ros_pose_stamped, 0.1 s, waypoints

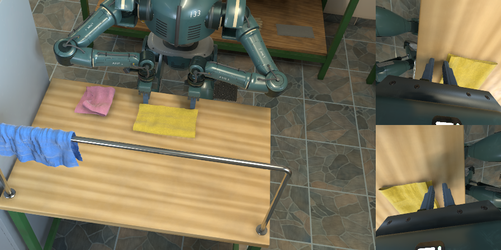R 287 -99 822, 6 0 -100, -100 0 -6, 20. L 280 96 823, 5 0 -100, 100 -1 5, 22. Base. Camera 1474 107 2210, -61 -1 -79, -11 99 7
right_pose: {position: {x: 0.2874, y: -0.0991, z: 0.8217}, orientation: {x: -0.706, y: 0.708, z: -0.023, w: 0.021}}
right_gripper: {position: 0.0203}
left_pose: {position: {x: 0.2804, y: 0.0957, z: 0.8234}, orientation: {x: 0.709, y: 0.705, z: 0.017, w: 0.020}}
left_gripper: {position: 0.0217}
base: {forward: 0.0000, left: 0.0000, turn_left: 0.000}

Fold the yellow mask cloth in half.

right_pose: {position: {x: 0.2873, y: -0.0990, z: 0.8214}, orientation: {x: -0.706, y: 0.708, z: -0.023, w: 0.021}}
left_pose: {position: {x: 0.2798, y: 0.0956, z: 0.8235}, orientation: {x: 0.709, y: 0.704, z: 0.017, w: 0.020}}
base: {forward: 0.0000, left: -0.0004, turn_left: 0.000}
